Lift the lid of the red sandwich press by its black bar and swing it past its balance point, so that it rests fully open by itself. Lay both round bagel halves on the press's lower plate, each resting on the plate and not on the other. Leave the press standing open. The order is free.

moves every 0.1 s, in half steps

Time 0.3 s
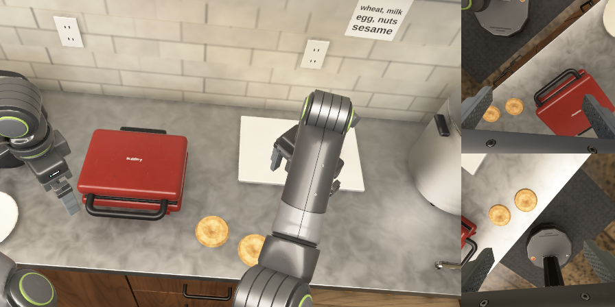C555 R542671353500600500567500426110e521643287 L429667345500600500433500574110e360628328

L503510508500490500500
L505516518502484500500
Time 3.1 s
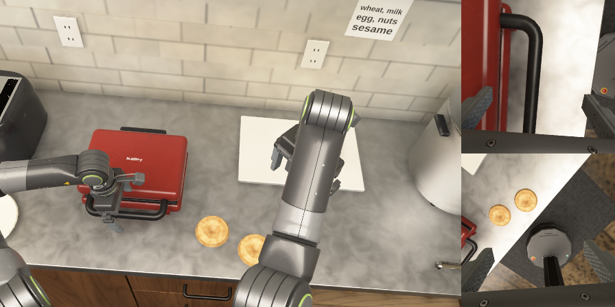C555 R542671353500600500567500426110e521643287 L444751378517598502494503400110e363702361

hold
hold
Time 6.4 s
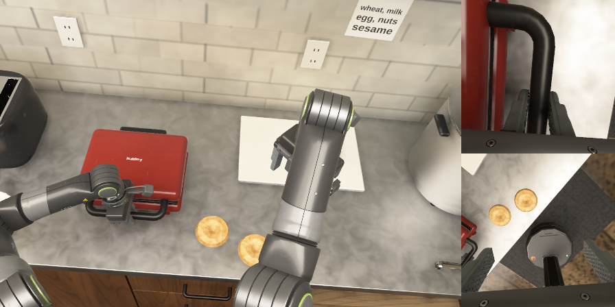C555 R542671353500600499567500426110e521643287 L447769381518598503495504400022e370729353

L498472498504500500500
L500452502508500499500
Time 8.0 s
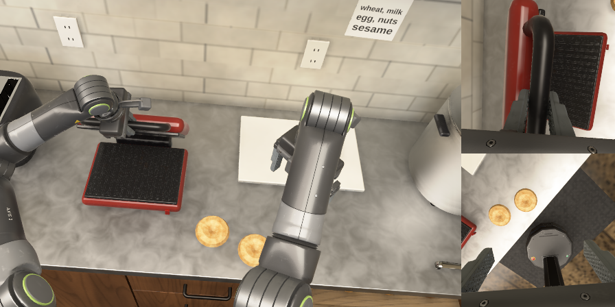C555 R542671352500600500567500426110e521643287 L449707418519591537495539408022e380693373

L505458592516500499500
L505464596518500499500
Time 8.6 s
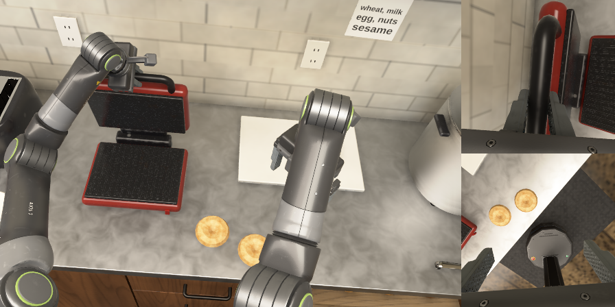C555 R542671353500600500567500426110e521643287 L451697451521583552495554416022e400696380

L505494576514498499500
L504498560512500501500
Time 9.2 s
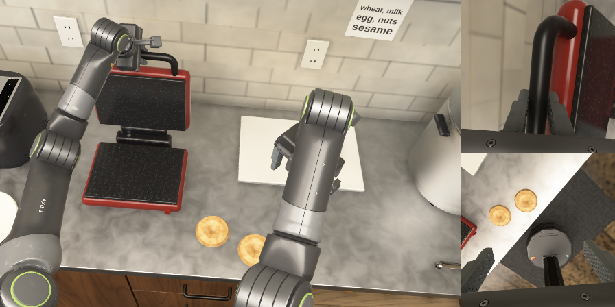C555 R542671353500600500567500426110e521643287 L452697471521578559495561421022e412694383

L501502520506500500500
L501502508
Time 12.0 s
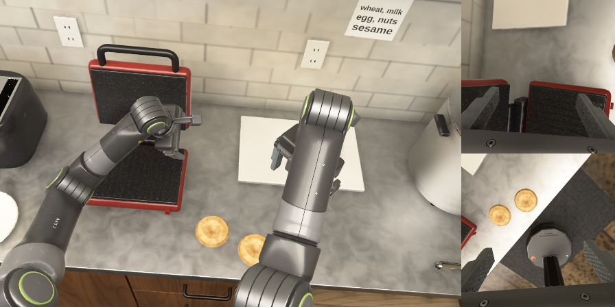C555 R542671353500600499567500426110e521643287 L483723416531588537495540408094e415723374

L545566429479504491504
L543566429479502493500
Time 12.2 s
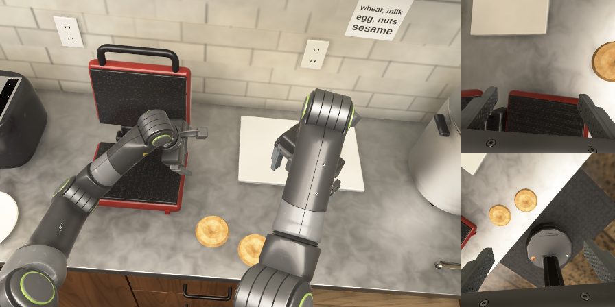C555 R542671353500600499567500426110e521643287 L488731408534589529495532406098e418729371

L543564429479502493504
L545566429477502494500
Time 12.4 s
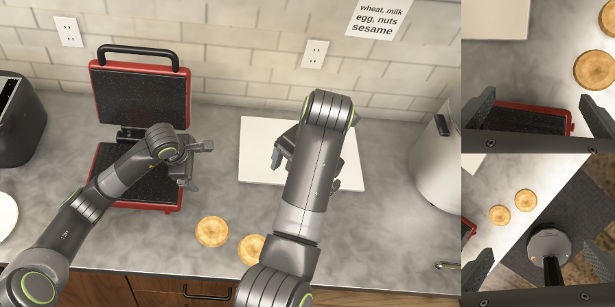C555 R542671353500600499567500426110e521643287 L493738401536591522495525403102e422735366

L543566429478502496508
L543566431480502497500
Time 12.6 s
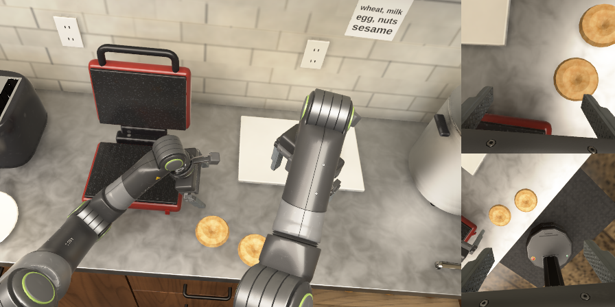C555 R542671353500600499567500426110e521643287 L498746393538591513495516401110e426742361

L541568433482500499500
L534574441484500505500
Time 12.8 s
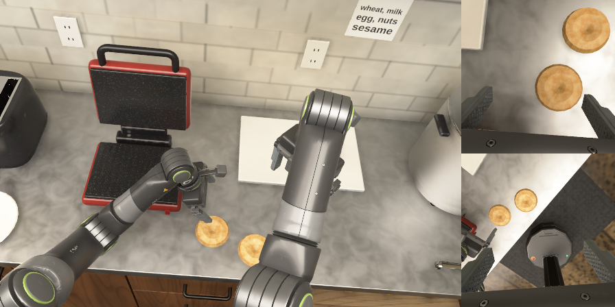C555 R542671353500600499567500426110e521643287 L503754386539592507495509401110e430748355

L523580454489500509500
L512576471495498512500
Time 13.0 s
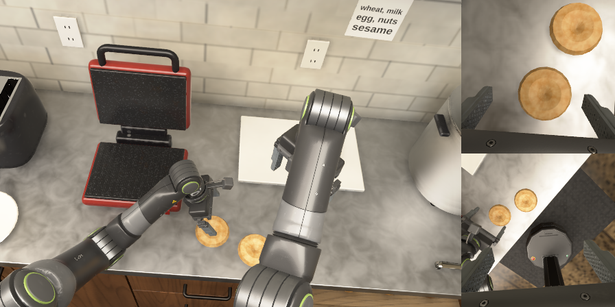C555 R542671353500600500567500426110e521643287 L506763381535594502495504400110e434752348

L503566484499498514500
L499546492501500512500
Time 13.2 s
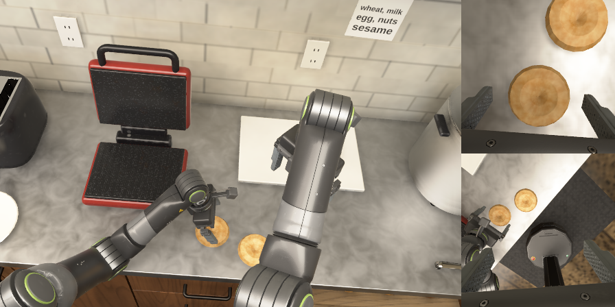C555 R542671353500600500567500426110e521643287 L506769379531595502495503400110e437755343

L498530496503500510500
L498514498
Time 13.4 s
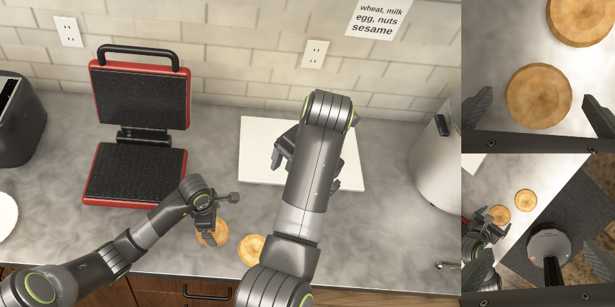C555 R542671353500600500567500426110e521643287 L506775379526596502495504400110e438756341

hold
hold
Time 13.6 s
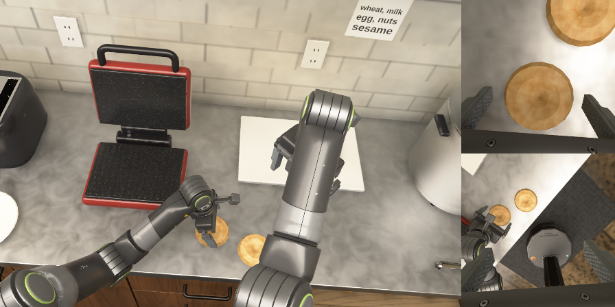C555 R542671353500600500567500426110e521643287 L506775379526597503495504400110e438756341

L498500498498500504500
L498506498499500508500
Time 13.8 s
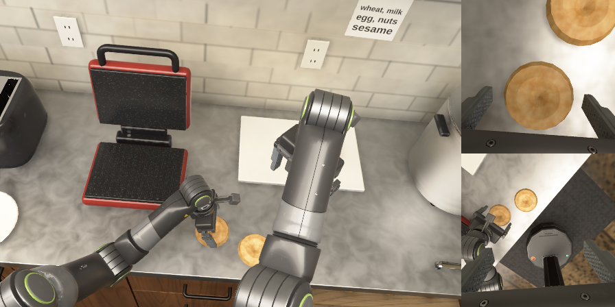C555 R542671353500600500567500426110e521643287 L506776379524597502495503400110e439756341

L500510496499500512500
L498514496499500514500
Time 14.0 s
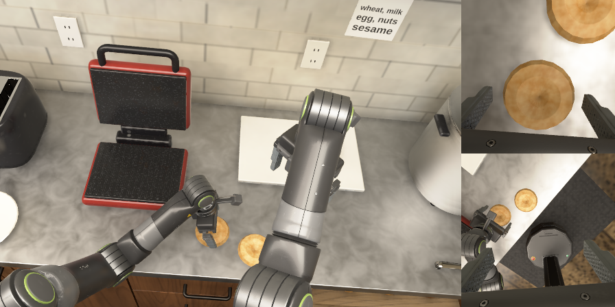C555 R542671353500600499567500426110e521643287 L506777379520598501495502400110e441756341

L498522496499500514500
L498528496497500512500
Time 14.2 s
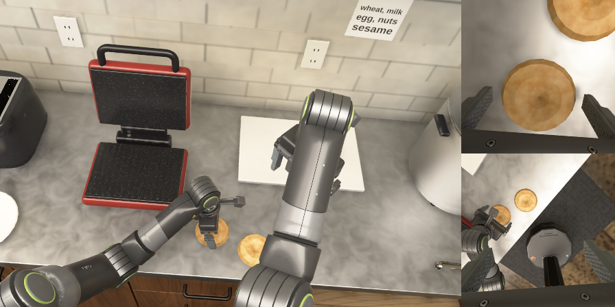C555 R542671353500600500567500426110e521643287 L506779379516599501495502400110e443756340

L498526496499500508500
L498520496500500504500
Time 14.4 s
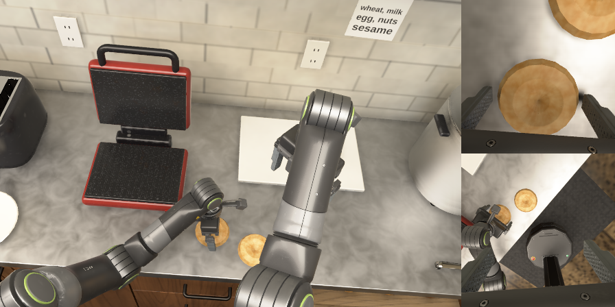C555 R542671353500600500567500426110e521643287 L505783379511599500495500400110e444756339

hold
hold
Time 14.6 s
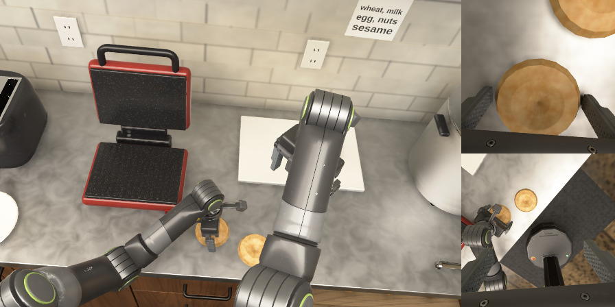C555 R542671353500600500567500426110e521643287 L505784379511599500495500400110e444756339

L500500498500500500460
hold
hold
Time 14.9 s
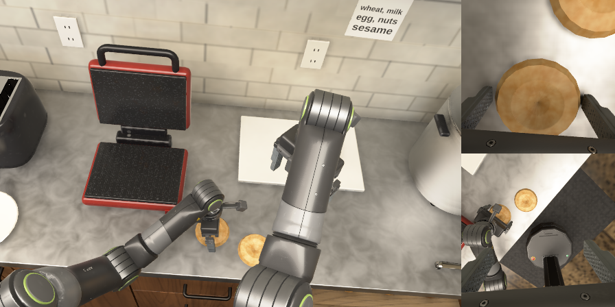C555 R542671353500600500567500426110e521643287 L505784379511599499495500400110e444756339

hold
hold
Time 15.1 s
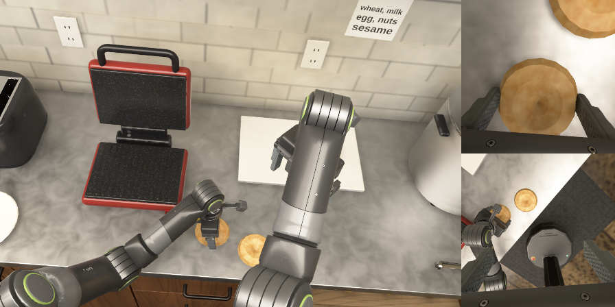C555 R542671353500600500567500426110e521643287 L505784379511599499495500400083e444756339

hold
hold
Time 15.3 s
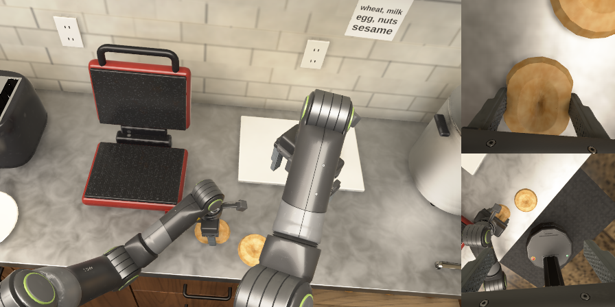C555 R542671353500600500567500426110e521643287 L505784379511599499495500400071e444756339

hold
L500498496
L500494496
L500488496500500500490
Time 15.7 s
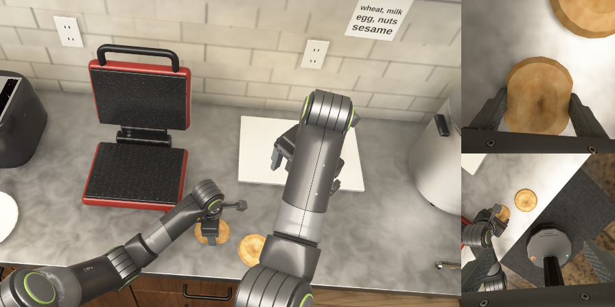C555 R542671353500600499567500426110e521643287 L505784379511599499495500400070e444756339

L500486498500500500490
L498486498500500500490
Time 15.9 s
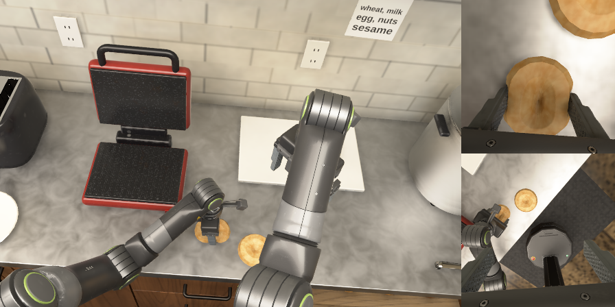C555 R542671353500600499567500426110e521643287 L505783379511599499495500400070e444756339

hold
L500496496500500500490
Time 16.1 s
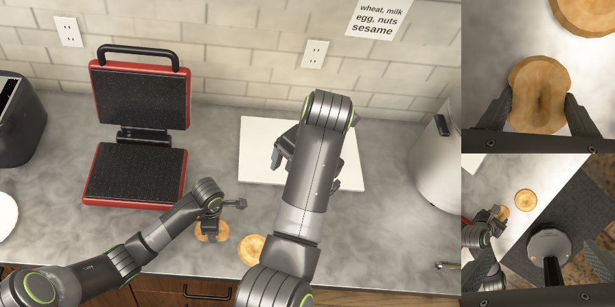C555 R542671353500600500567500426110e521643287 L505782379511599499495500400059e444755340

L500498496500500500490
L500498498500500500490
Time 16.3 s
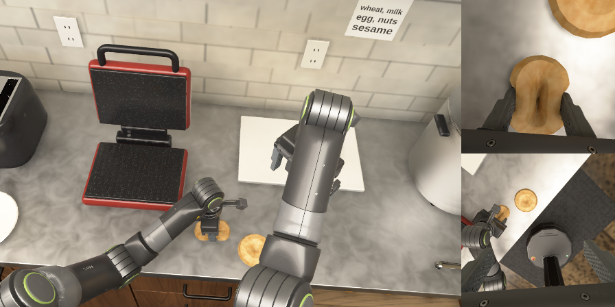C555 R542671353500600500567500426110e521643287 L505782379511599499495500400052e444755340

L500498498500500500490
L500498498502500500490
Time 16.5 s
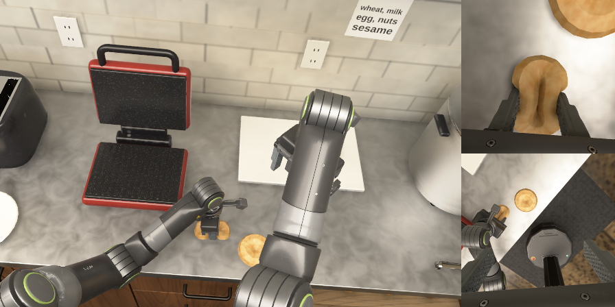C555 R542671353500600500567500426110e521643287 L505782379511599499495500400041e444755340

L500498496502500500490
hold
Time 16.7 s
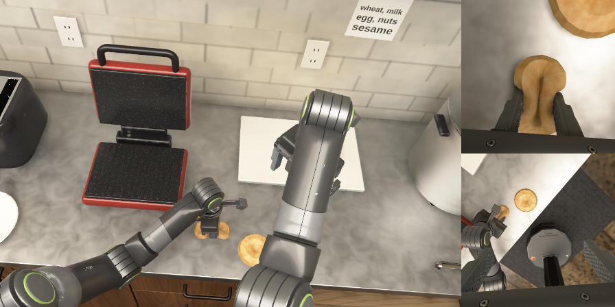C555 R542671353500600500567500426110e521643287 L505782379511599500495500400034e444755339

hold
L500500498
L500498498
L500490498
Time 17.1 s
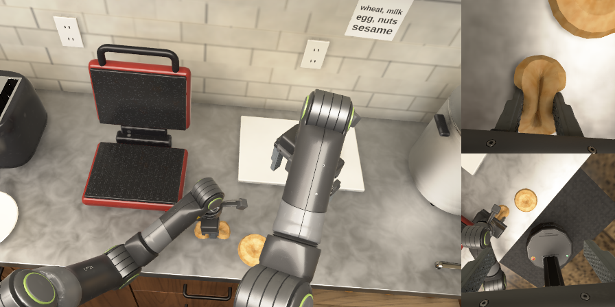C555 R542671353500600500567500426110e521643287 L505782379511599500495500400034e444755339

L498480498500500496500
L498470500501500490500
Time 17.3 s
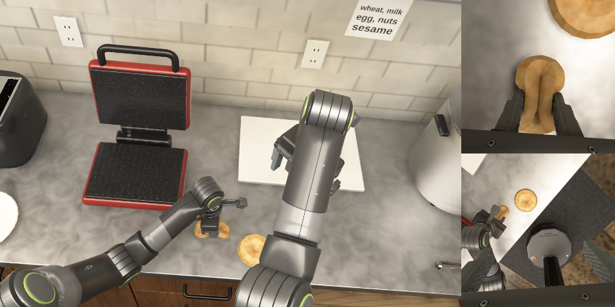C555 R542671353500600499567500426110e521643287 L505780379512599500495500400033e444755340

L498462500503500486500
L496448502503500484500
